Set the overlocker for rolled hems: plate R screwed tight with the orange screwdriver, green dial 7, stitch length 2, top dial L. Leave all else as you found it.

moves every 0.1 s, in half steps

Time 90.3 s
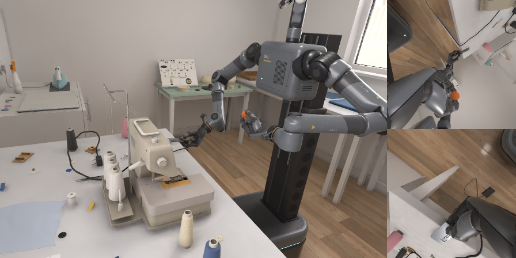C522 R491642554409500460500600500000t516539623i524552625m506552623r487540559e546574645 L558580490456445570522417448006t517469623i525438624m506455564r486457556e674564456

R500494500
R500490500m500490495r500501499
R498486499
R498482499
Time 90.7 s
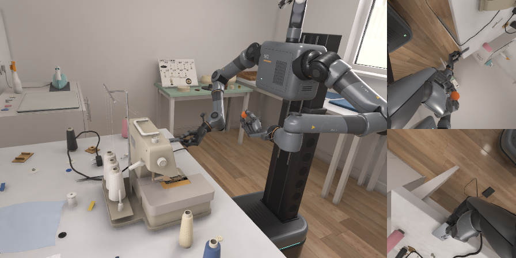C522 R491640554409500460500600500000t516539623i524552624m506552623r487542557e546573646 L558580490456445570522417448006t517469623i525438624m506455564r486457556e674564456

R496474498
R495470497
R495470497
R496478498
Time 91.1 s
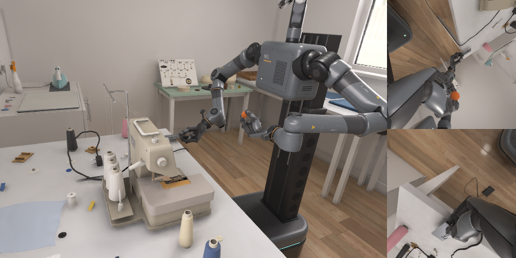C522 R490634554409500460500600500000t516539623i524552624m506552623r487542557e544570647 L558580490456445570522417448006t517469623i525438624m506455564r486457556e674564456

hold
hold
hold
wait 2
R500494500487500494500
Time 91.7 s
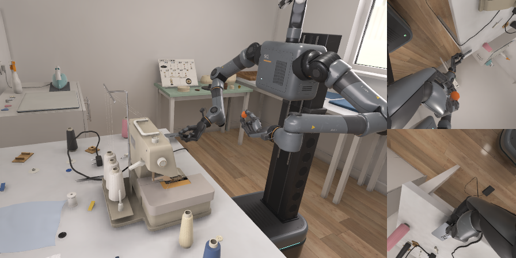C522 R490633554409500460500600500000t516539623i524552624m506552623r487542557e544570647 L558580490456445570522417448006t517469623i525438624m506455564r486457556e674564456

R500488500474500490500
R497486501458502482500
R496488498447500477500
R493486497441500476500
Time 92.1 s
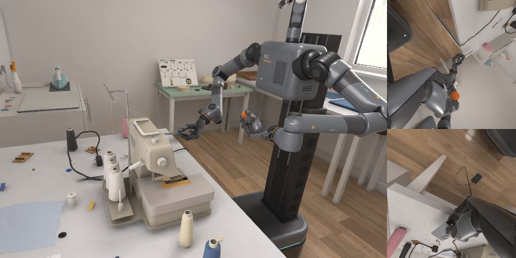C522 R490630553408500460512595472000t516539623i524552624m506552623r487542557e548567653 L558580490456445570522417448006t517469623i525438624m506455564r486457556e674564456

R494488495441500476500
R495492496449500477500
R497494496458498482500e562538510
R499494493463498484500
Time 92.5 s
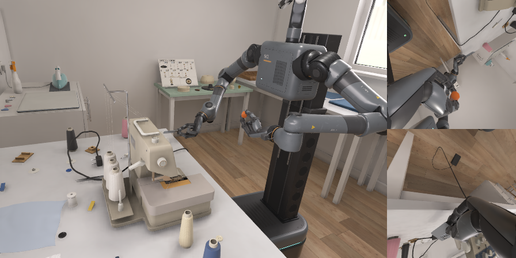C522 R489628553408500460525577441000t516539623i524552624m506552623r487542557e559572657 L558580490456445570522417448006t517469623i525438624m506455564r486457556e674565456

R499496493465498485500
R497500501468500484500
R497502512471502486500e619574433
R496494500468502489500e573546440
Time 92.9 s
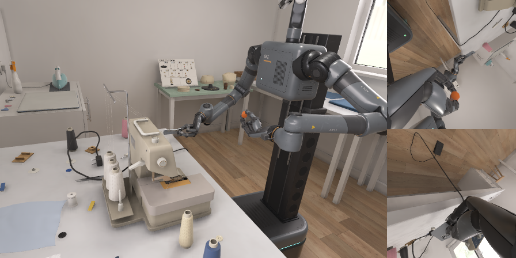C522 R488628552409501460534557425000t516539623i524551624m506552623r487542557e586591647 L558580490456445570522417448006t517469623i525438624m506455564r486457556e674565456

R495494497457502484500
R495496497446500478500
R499496497441500476500
R499498497439502475500t505527488i499483492m500491495r500501500
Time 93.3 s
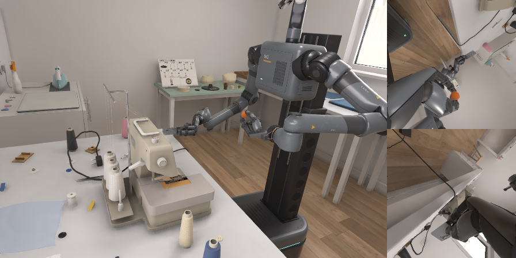C522 R487627552409500459540517410000t516539623i524551624m506552623r487542557e596598634 L558580490456445570522417448006t517469623i525438624m506455564r486457556e674565456

R501500498441502476500
R501500498441500476500e502512459
R500502500442500474500e493508472
R503504499442500474500e485504484 Lt501488496
